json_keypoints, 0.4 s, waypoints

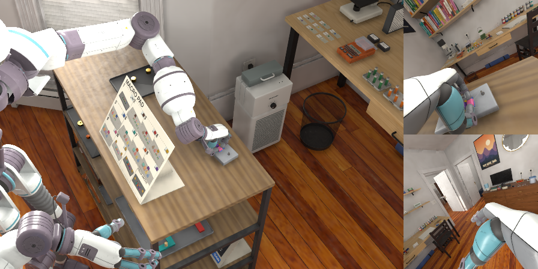R 653 -322 511, 41 70 -58, 88 -48 4, 119, tips 21 -14 152, 30 130 154, 6 130 155. L 679 426 30, 8 12 -99, -48 -87 -14, 4, tips 24 -40 133, 27 -73 136, 9 -56 79. Base. Camera 990 -926 1702, -18 63 -75, 95 30 2
{"right": {"points": [603.9, -406.6, 581.0, 592.2, -289.0, 508.5, 714.0, -355.7, 513.7], "thumb": [21.3, -13.6, 151.9], "index": [29.9, 129.6, 153.6], "middle": [5.8, 130.2, 154.5]}, "left": {"points": [669.6, 411.5, 148.8, 673.0, 415.3, 28.3, 684.4, 436.1, 31.7], "thumb": [23.8, -40.1, 132.9], "index": [26.7, -72.8, 135.8], "middle": [9.0, -56.2, 78.8]}, "base": [0.0, 0.0, 0.000]}

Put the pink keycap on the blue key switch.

{"right": {"points": [603.8, -406.3, 581.2, 592.1, -288.6, 508.7, 713.9, -355.4, 513.9], "thumb": [21.2, -13.5, 151.9]}, "left": {"points": [669.6, 413.0, 151.2, 673.7, 418.5, 31.0, 683.1, 436.0, 33.8], "thumb": [26.2, -50.2, 129.2], "index": [29.1, -63.0, 130.8], "middle": [9.0, -56.0, 79.2]}, "base": [-0.2, -0.1, 0.000]}
